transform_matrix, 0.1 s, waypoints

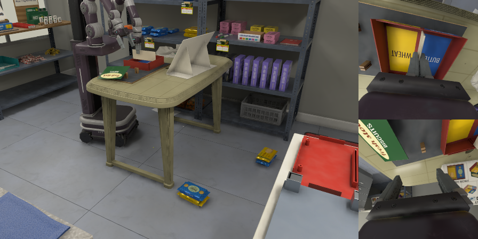R 355 -300 928, 44 -17 -88, 36 93 0, 90. L 345 -60 829, 1 0 -100, 27 96 0, 6. Base. Camera 1124 -2221 1370, -18 88 -45, 98 21 1
right matrix: -0.822 0.359 0.443 0.355 0.316 0.933 -0.171 -0.300 -0.475 0.000 -0.880 0.928; gripper: 0.090
left matrix: -0.963 0.270 0.006 0.345 0.270 0.963 0.001 -0.060 -0.005 0.002 -1.000 0.829; gripper: 0.006
base: 0.000 0.000 0.000

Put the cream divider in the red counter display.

right matrix: -0.820 0.360 0.445 0.354 0.321 0.933 -0.165 -0.300 -0.475 0.008 -0.880 0.928
left matrix: -0.961 0.276 0.003 0.345 0.276 0.961 -0.010 -0.060 -0.006 -0.008 -1.000 0.826; gripper: 0.000
base: 0.001 0.000 0.000
